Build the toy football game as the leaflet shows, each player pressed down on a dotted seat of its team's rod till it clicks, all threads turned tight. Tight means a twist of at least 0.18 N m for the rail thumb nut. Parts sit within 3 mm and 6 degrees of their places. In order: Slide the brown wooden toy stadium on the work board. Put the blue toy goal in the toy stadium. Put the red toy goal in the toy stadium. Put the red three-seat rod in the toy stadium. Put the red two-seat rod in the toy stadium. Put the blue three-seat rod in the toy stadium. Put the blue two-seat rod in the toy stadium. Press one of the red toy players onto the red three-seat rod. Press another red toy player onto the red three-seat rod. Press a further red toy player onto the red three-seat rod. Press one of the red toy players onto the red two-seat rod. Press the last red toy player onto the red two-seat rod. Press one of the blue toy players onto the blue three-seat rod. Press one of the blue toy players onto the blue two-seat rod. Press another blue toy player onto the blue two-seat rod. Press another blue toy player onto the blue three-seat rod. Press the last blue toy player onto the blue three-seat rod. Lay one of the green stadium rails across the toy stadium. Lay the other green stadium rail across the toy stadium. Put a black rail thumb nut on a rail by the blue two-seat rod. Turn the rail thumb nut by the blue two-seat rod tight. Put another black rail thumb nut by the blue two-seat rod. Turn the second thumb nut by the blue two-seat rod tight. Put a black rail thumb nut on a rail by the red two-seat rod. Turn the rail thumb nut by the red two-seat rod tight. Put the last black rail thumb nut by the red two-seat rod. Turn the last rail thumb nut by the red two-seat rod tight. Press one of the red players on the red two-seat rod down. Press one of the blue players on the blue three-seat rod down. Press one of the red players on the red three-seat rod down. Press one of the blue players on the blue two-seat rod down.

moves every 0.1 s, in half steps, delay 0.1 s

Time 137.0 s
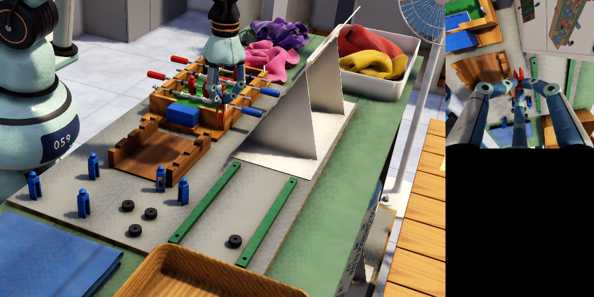C531 R505636538501600495551495414008t500487646i509506646m489506647e432524554

R499500626502448500500
R499500628500448500500
R499500630500448500500
R499500630502450500500
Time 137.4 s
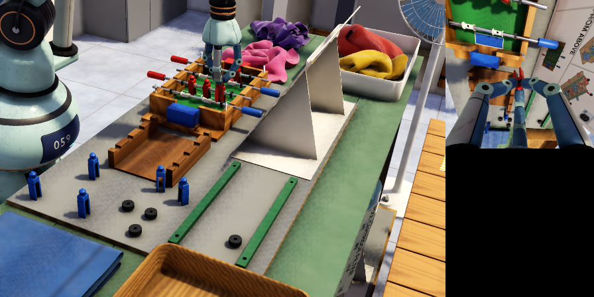C531 R505636562503600495577495437008t500487646i509506646m489506647e431523560

R499500626502454500500
R499500628502454498500
R499502628502458498500t499513494i488491493
R499502628502460500500
